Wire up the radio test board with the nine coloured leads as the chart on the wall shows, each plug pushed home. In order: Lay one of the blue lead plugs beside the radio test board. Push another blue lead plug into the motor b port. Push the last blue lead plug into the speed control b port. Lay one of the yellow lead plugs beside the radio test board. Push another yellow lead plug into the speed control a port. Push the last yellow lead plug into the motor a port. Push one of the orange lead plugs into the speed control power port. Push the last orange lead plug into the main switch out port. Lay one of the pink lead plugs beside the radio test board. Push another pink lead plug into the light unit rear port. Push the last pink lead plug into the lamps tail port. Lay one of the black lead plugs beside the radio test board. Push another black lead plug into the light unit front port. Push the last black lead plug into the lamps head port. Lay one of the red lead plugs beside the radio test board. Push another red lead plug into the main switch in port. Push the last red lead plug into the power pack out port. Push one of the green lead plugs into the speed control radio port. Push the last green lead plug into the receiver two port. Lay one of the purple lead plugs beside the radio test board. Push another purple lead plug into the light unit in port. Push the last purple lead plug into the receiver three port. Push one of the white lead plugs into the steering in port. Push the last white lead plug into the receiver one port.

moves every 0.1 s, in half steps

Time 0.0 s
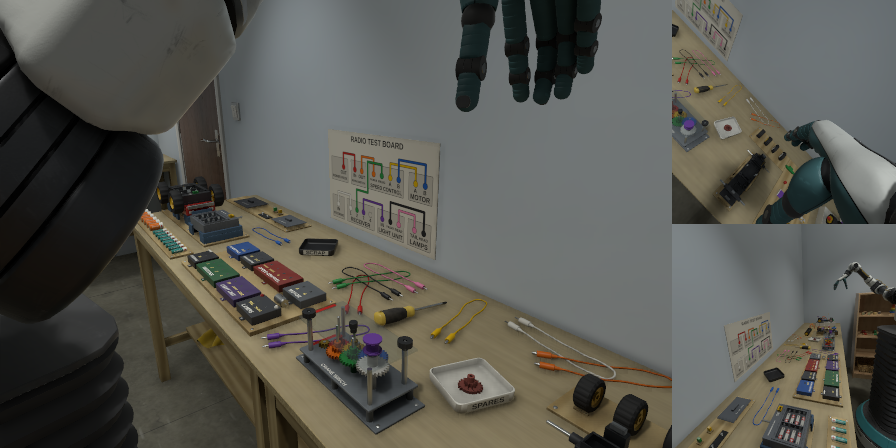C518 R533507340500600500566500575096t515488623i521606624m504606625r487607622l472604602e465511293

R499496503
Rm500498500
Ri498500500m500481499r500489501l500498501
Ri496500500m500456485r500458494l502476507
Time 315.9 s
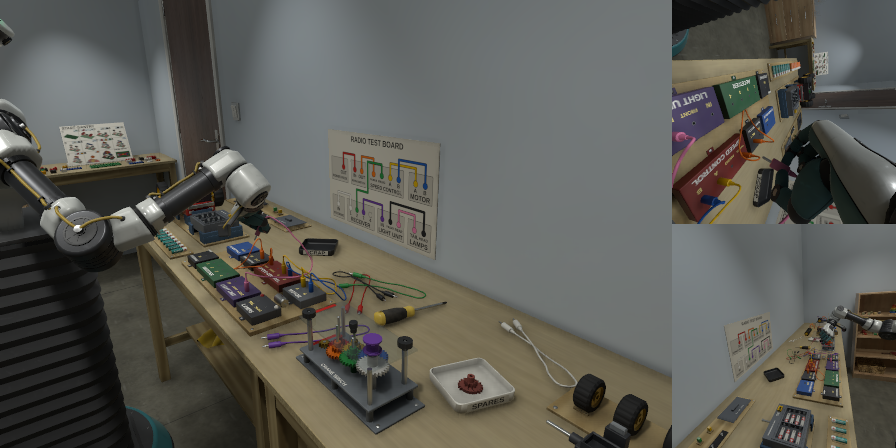C518 R450593517539574554423495563000t519536606i519556608m507545562r490543555l478542550e381573448

B492494500
hold
hold
hold
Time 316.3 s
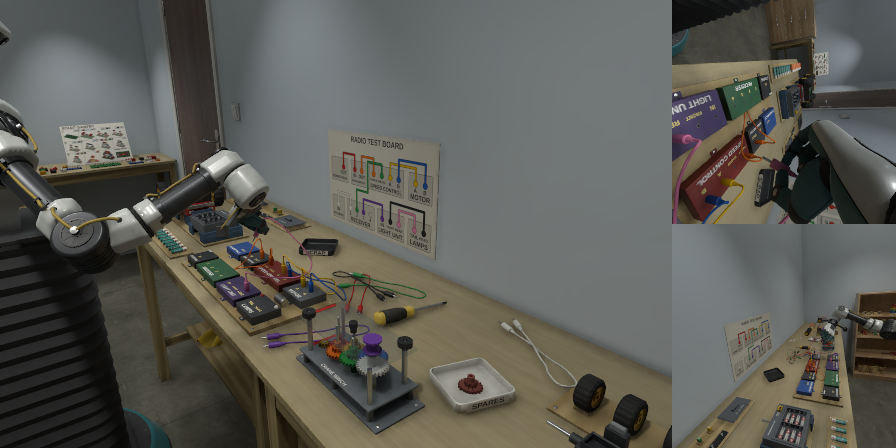C518 R449594516539574554423495563000t519536606i519556608m507545562r490543555l478542550e380573446

hold
hold
hold
hold
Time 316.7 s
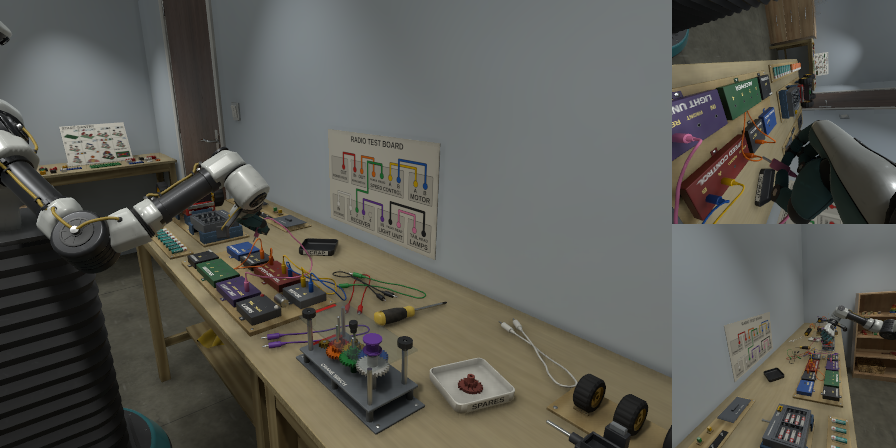C518 R449594515539574554423495563000t519536606i519556608m507545562r490543555l478542550e380573446

hold
hold
R523496520503506496500
R550496540504512494500
R574498558504512494500
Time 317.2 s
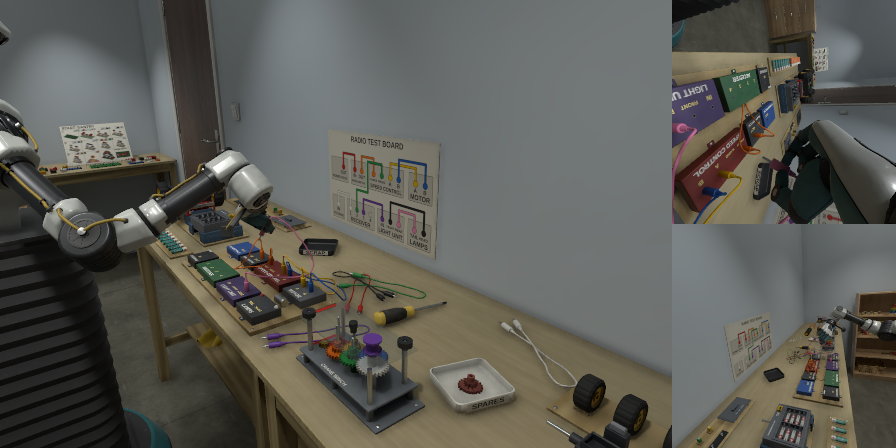C518 R454594519542573554425495566000t519536606i519556608m507545562r490543555l478542550e382575452

R579498558501506497500t500514491i503487491m500500501r500500501l500500501
R558498539t501517489i504485489
R528496511501500502500t501519488i504482488
R503498479t502521486i505481485l501500500
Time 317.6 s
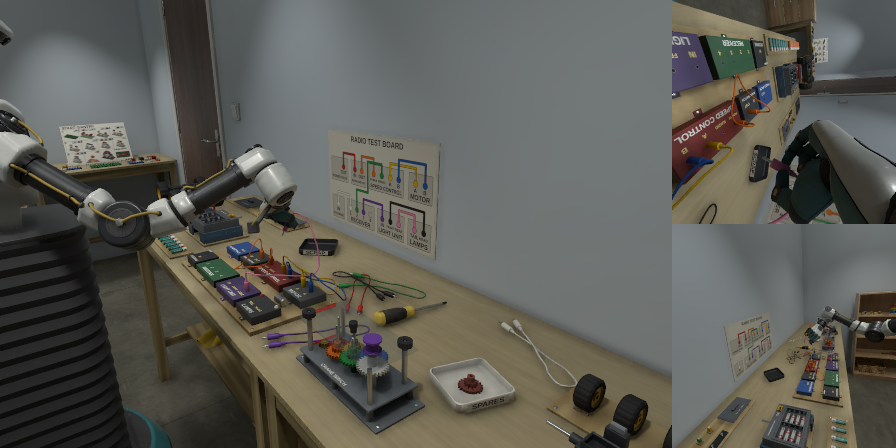C518 R466594527544572554426494567000t518536606i519556608m507545562r490543556l477542551e389573469

R490498456504502498500t502517489i504484489m500501500r500501499
R472502423503504496500t501513492i503488492m500501499l500500499
R453504398502504495500t500511494i502489493
R442506388500500496500t501512493i503488492
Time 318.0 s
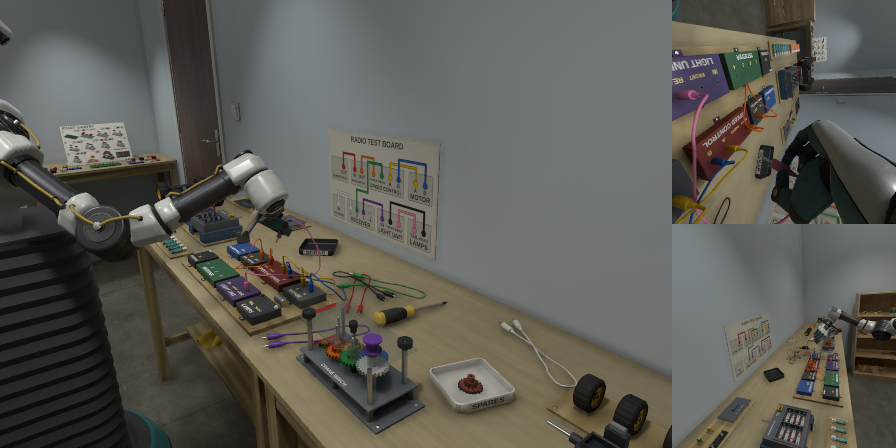C518 R462595513546571554428495569000t518536606i519556608m507546562r490544555l478542550e384572452

R438510394497494499500t501515491i503486490m500500501l501500500
R444524401495490504500t502518489i503483488l501500501
R452538414495488507500t502520487i504481486
R466550439496490506500t503522485i505480484r500499501
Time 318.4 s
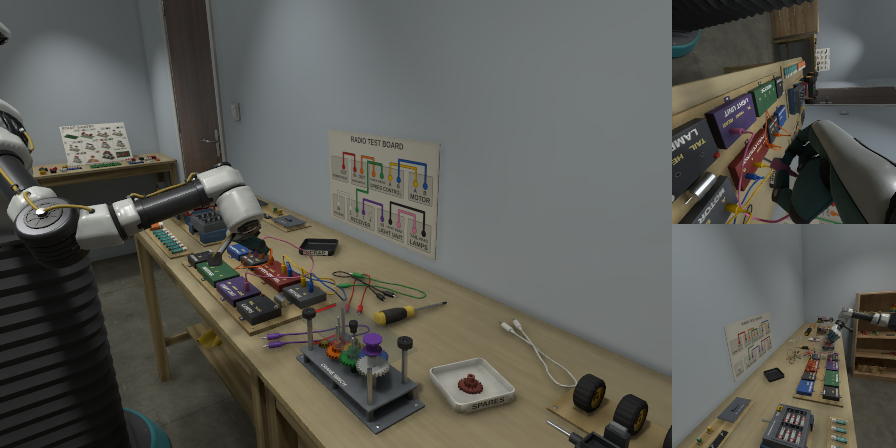C518 R452599494543572554425496566000t518536606i519556608m507546563r490544555l478542550e376562430

R480556467497492504500t503521486i505480485
R492570493499496503500t502519488i504482487r499500500
R497576508499498503500t501515491i503486490m500500499r499501499l500500499
R500558513t500511494i502489493
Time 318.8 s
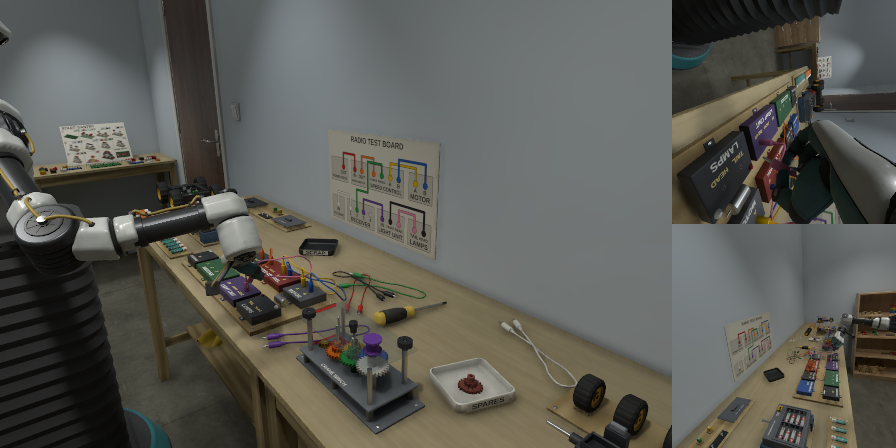C518 R449614489539574555422494563000t518536606i519556608m507546562r490544556l478542551e375568433

R501528515t501511494
R502506519t501512493i501488492
R502498523t502511493i500489493m500500501l501500501
R502496519t502512493r500499500
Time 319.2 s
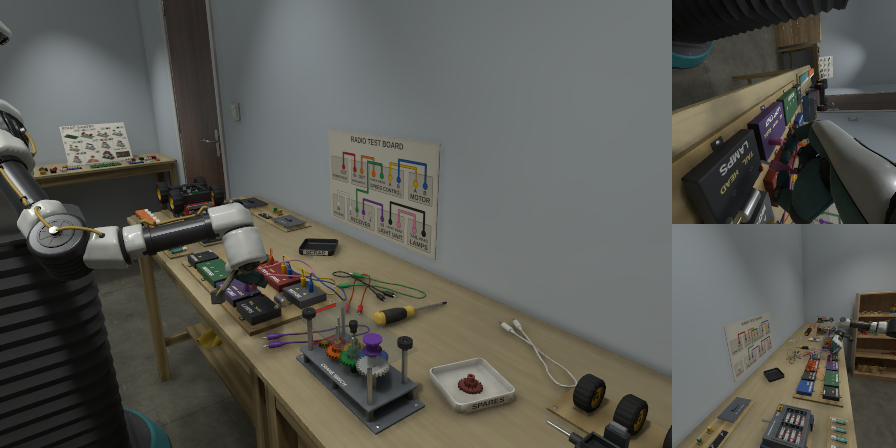C518 R450618492539574555422494562000t517535606i522556608m507546562r489544555l478542550e375572438

hold
hold
hold
hold
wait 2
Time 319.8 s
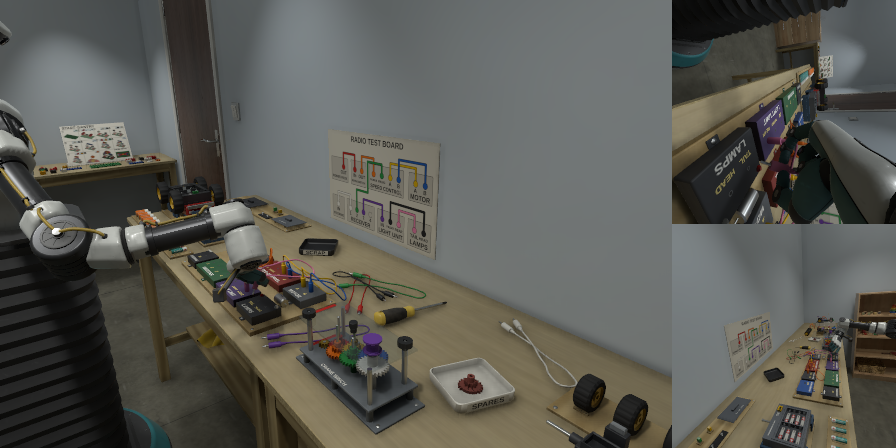C518 R450618493539574555422494563000t517535606i523556608m507546563r490543556l478542551e376573438

R499500498508500494500
R501504497516500488500
R501508497520500486500t503512493
R502508499522500485500
